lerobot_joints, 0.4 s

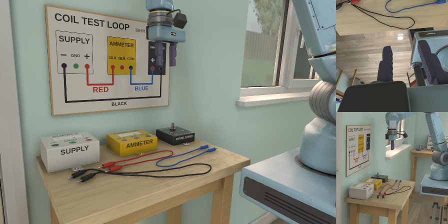R joints -44 17 3 98 -22 80 16, 373 335 280, -6 -1 -100, 13 -99 0, 37. Torso joints 506. Camera -141 685 264, 79 -58 -19, -59 -81 4
{"j1.pos": -43.5, "j2.pos": 17.4, "j3.pos": 3.2, "j4.pos": 97.5, "j5.pos": -21.6, "j6.pos": 80.3, "j7.pos": 15.7, "grip.pos": 51, "t1.pos": 506.1}

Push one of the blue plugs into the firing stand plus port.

{"j1.pos": -36.9, "j2.pos": 22.2, "j3.pos": 7.8, "j4.pos": 101.5, "j5.pos": -25.7, "j6.pos": 86.7, "j7.pos": -15.6, "grip.pos": 27, "t1.pos": 506.0}
